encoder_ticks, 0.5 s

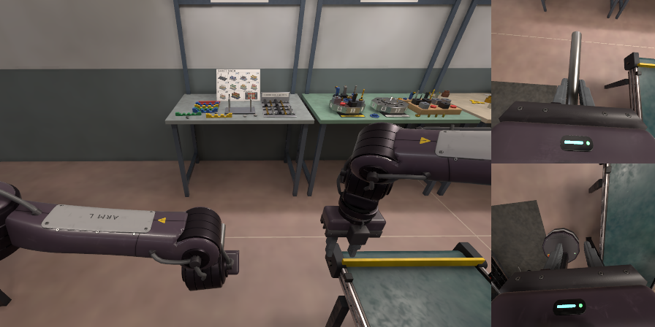R joints 129 40 -132 107 -68 24 -28, 477 -221 250, 0 1 -100, -1 -100 -1, 42. L joints 92 28 -106 115 -73 -42 -5, 508 69 173, 61 0 -79, 0 -100 0, 21. Torso joints 834. Base. Head 0 33. Camera 147 -1 709, 83 0 -55, 0 -100 0
3521,2508,550,3271,1277,2316,1725,42,3099,2366,847,3352,1220,1568,1986,21,834,0,0,2048,2047,2424

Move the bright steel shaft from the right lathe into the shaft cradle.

3519,2505,549,3267,1278,2316,1724,42,3099,2367,847,3352,1222,1565,1985,0,835,16,-2,2047,2049,2425
